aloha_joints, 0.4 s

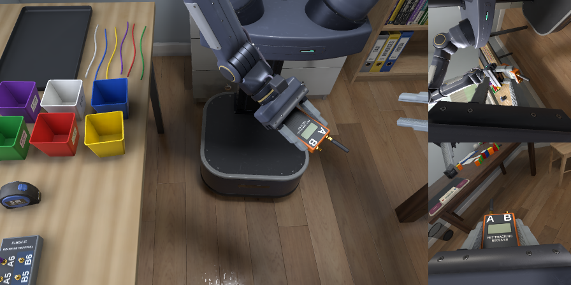R joints 2 53 9 122 135 36 5, 460 31 143, 45 75 -48, 71 -63 -32, 60. L joints 21 52 16 66 15 100 -55, 481 173 261, -50 -72 -48, 52 19 -83, 38. Torso joints 537. Camera 882 -180 733, -55 0 -83, -3 100 2
[0.359, 0.904, 0.284, 1.145, 0.257, 1.752, -0.963, 0.35, 0.039, 0.921, 0.164, 2.132, 2.354, 0.622, 0.079, 0.54, 0.537]

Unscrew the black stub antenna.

[0.383, 0.917, 0.333, 1.086, 0.190, 1.782, -1.181, 0.29, 0.009, 1.078, 0.145, 2.143, 2.367, 0.990, -0.185, 0.45, 0.538]
